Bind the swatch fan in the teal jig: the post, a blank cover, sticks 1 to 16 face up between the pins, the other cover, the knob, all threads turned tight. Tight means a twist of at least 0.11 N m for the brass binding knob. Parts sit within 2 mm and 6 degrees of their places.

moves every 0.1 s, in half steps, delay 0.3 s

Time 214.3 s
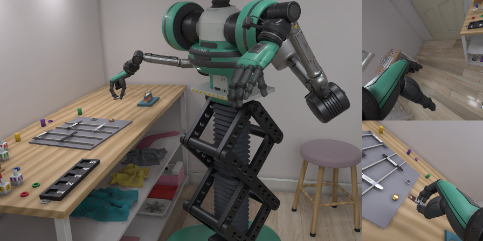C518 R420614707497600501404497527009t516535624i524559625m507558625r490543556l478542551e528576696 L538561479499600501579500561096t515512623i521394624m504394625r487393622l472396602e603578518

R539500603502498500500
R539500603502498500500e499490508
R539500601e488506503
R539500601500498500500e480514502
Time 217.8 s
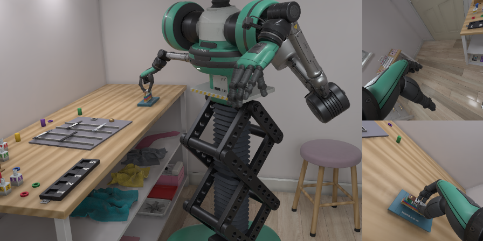C518 R447624774497600501402497521009t516535624i524559625m507558625r490543556l478542551e521569704 L538561479499600501579500561096t515512623i521394624m504394625r487393622l472396602e603578518

R500504502
R500504502
R500504500
hold
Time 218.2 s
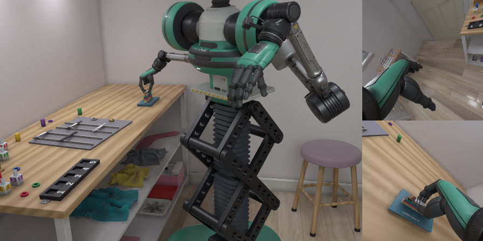C518 R447625774497600501402497521009t516535624i524559625m507558625r490543556l478542551e521570704 L538561479499600501579500561096t515512623i521394624m504394625r487393622l472396602e603578518

hold
hold
R500504500
R500510500
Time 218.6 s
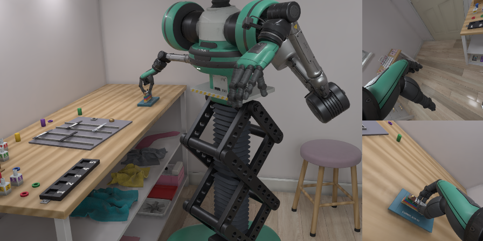C518 R447626774497600501402497521009t516535624i524559625m507558625r490543556l478542551e521570704 L538561479499600501579500561096t515512623i521394624m504394625r487393622l472396602e603578518

R500514500
R500512500t501512496i498493498m499494498
R500508500t500504499i499498499m500498499
Rt500499500i500501500m500501500
R500500500500498500500t500499500i501501500m500501500
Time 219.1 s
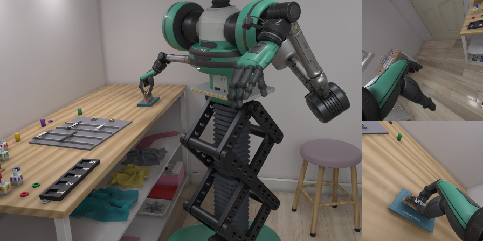C518 R447628774497600501402497521009t516535624i524559625m507558625r490543556l478542551e520571704 L538561479499600501579500561096t515512623i521394624m504394625r487393622l472396602e603578518

Rt500498500i501502500m500502500
Rt500498500i500503500m500502500
Rt500497500i500503500m500503500
Rm500504500r500499502l500499501
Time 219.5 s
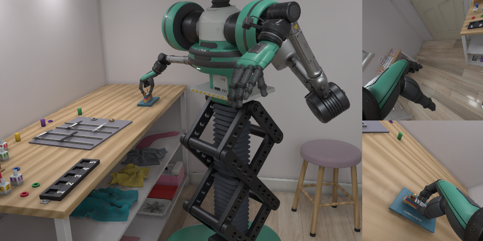C518 R447629774497600501402497520012t515533624i524560625m507560626r490543556l478542551e519571704 L538561479499600501579500561096t515512623i521394624m504394625r487393622l472396602e603578518

R500492500i500501500r500500504l500498504
R498472498r500499504l500499503
R495454490r500497504l501499505
R489448469r500497504l501499504
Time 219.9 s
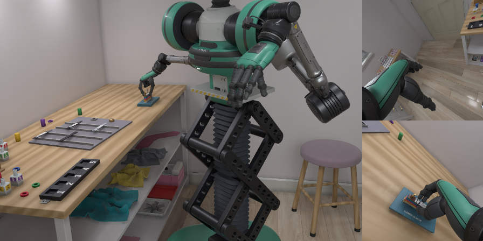C518 R447629774497600501402497520018t515530624i524564625m507563626r490543556l478541551e519571704 L538561479499600501579500561096t515512623i521394624m504394625r487393622l472396602e603578518

R479454446r500499504l501499504
R469470420i500501500r500501503
R462488405500502500500r500500502
R459496399r500500502l500500501
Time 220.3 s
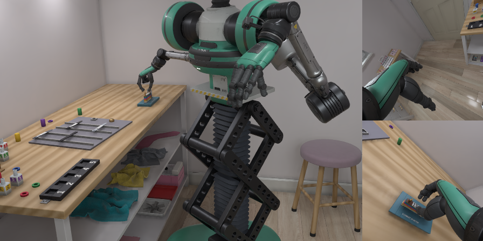C518 R446621771497600501402497520020t515530624i524564625m507565626r490540562l479539557e523569704 L538561479499600501579500561096t515512623i521394624m504394625r487393622l472396602e603578518

R457498397498502500500
R457500397498504500500
R457500397498504500500
R459500397498504500500
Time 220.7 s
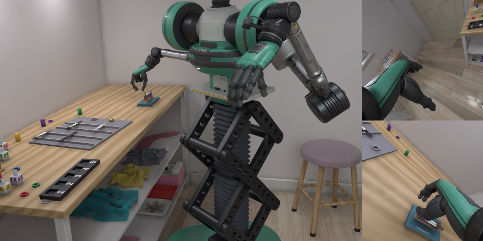C518 R438617752497600502402497521020t515530624i524565625m507565626r490540565l479539559e530571698 L538561479499600501579500561096t515512623i521394624m504394625r487393622l472396602e603578518

R459500397498504500500
R459500399500504500500
R459500399500504500500
R459500397500504500500
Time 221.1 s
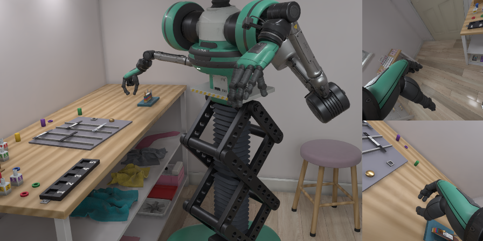C518 R429617730497600501403497524020t515530624i524565625m507565626r490540566l479539560e532575694 L538561479499600501579500561096t515512623i521394624m504394625r487393622l472396602e603578518

R459502397498504500500
R457502397498504500500e466518499
R457506399500504500500e462502519
R459510399e455510510
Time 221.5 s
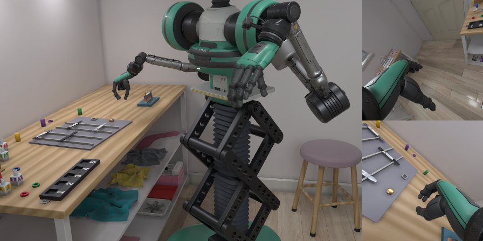C518 R421617708497600502404497527020t515530624i524565625m507565626r490540566l479539560e528582689 L538561479499600501579500561096t515512623i521394624m504394625r487393622l472396602e603578518

R459516399498502500500e449528486
R459522399498504500500e445536473
R462528403
R464532411500502500500
